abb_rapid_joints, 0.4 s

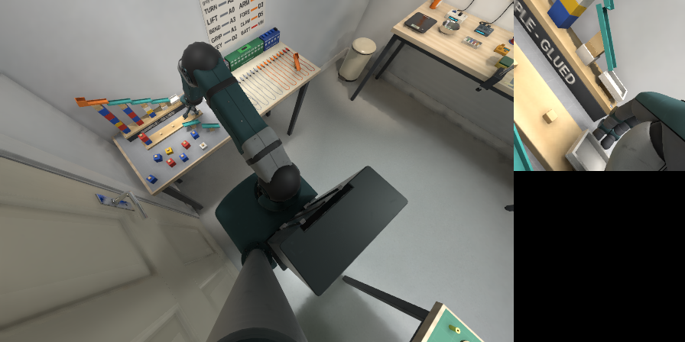R joints 0 58 88 -8 -13, 726 2 814, 10 -14 -99, 98 17 7, 46, tips 15 16 125, 21 77 125, 4 77 125. Torso joints 657. Base. Camera -16 138 1583, 28 -23 -93, -62 -78 0
MoveAbsJ [0.4,58.2,87.9,-8.1,-13.0], vmax, fine, tool0;
g_MoveTo 46.4;
Set_thumb [14.6,15.9,124.6];
Set_index [20.8,77.4,125.4];
Set_middle [4.1,77.1,125.2];
Set_torso [657.0];
Set_base [0.0,0.0,0.0];

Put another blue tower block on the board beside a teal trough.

MoveAbsJ [-1.6,51.9,93.7,-6.9,-11.4], vmax, fine, tool0;
g_MoveTo 51.5;
Set_thumb [15.5,13.4,124.6];
Set_index [20.7,80.1,125.4];
Set_middle [4.1,80.1,125.3];
